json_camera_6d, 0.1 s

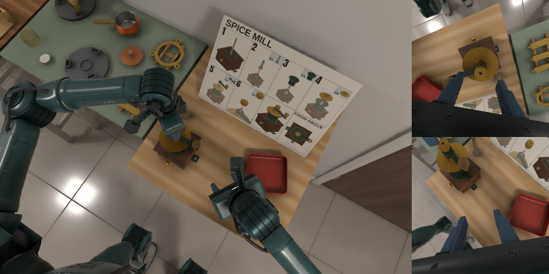R 48 115 717, -22 -15 96, 89 -43 14, 46. L -91 -30 751, 1 32 95, -43 -86 29, 57. Base. Camera 927, 0 -32 -95
{"right": {"position": [0.048, 0.115, 0.717], "rotation": [-0.399, -0.888, -0.228, 0.890, -0.435, 0.136], "gripper": 0.046}, "left": {"position": [-0.091, -0.030, 0.751], "rotation": [-0.903, 0.409, -0.131, -0.430, -0.856, 0.287], "gripper": 0.057}, "base": [0.000, 0.000, 0.000]}

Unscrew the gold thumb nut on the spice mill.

{"right": {"position": [0.048, 0.115, 0.717], "rotation": [-0.399, -0.888, -0.228, 0.890, -0.435, 0.136], "gripper": 0.046}, "left": {"position": [-0.090, -0.026, 0.763], "rotation": [-0.946, 0.310, -0.098, -0.325, -0.897, 0.300], "gripper": 0.038}, "base": [0.000, 0.000, 0.000]}
